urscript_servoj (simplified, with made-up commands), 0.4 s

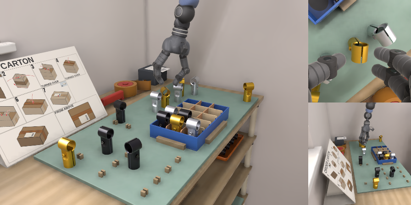R joints 17 124 -101 110 4 6 119, 89 -923 128, 19 -14 -97, 80 -56 23, 42, tips 0 -33 176, 15 32 178, -15 31 178. Torso joints 876. Base. Camera 949 -264 470, -70 -60 -38, -65 76 -1
servoj([0.2898, 2.1674, -1.7561, 1.9186, 0.0698, 0.1037, 2.0809])
rq_move(185)
set_thumb([0.000, -0.033, 0.176])
set_index([0.015, 0.032, 0.178])
set_middle([-0.015, 0.031, 0.178])
set_torso([0.876])
set_base([0.000, 0.000, 0.0000])

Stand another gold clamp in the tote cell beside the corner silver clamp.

servoj([0.3090, 2.1049, -1.7756, 1.8777, 0.0854, 0.0835, 2.0829])
rq_move(197)
set_thumb([0.000, -0.029, 0.176])
set_index([0.015, 0.027, 0.178])
set_middle([-0.015, 0.026, 0.178])
set_base([0.000, 0.000, 0.0001])
